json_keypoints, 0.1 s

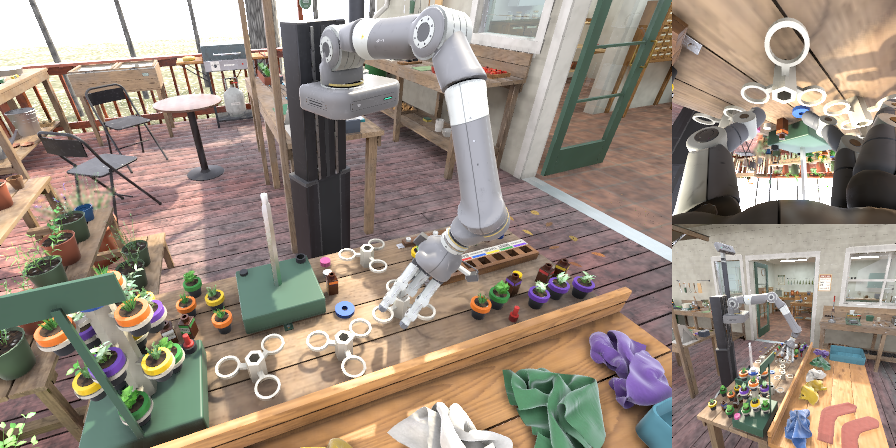R 554 -204 896, -45 -22 -87, 43 -90 0, 50, tips 0 -38 176, 30 123 158, 0 36 178, -30 122 159. Base. Camera 965 -742 1520, -66 51 -55, 62 78 -2
{"arm": {"points": [607.6, -177.9, 1000.1, 538.6, -172.2, 896.0, 569.0, -235.4, 896.0], "thumb": [0.0, -37.6, 175.8], "index": [30.3, 123.3, 158.3], "middle": [0.0, 35.8, 177.9], "ring": [-30.3, 122.1, 159.4]}, "base": [0.0, 0.0, 0.000]}

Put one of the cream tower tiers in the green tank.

{"arm": {"points": [607.6, -177.8, 989.0, 538.5, -171.9, 884.9, 569.3, -235.7, 884.9], "thumb": [0.0, -38.0, 175.9], "index": [30.3, 125.5, 156.8], "middle": [0.0, 36.1, 178.0], "ring": [-30.3, 125.5, 156.8]}}
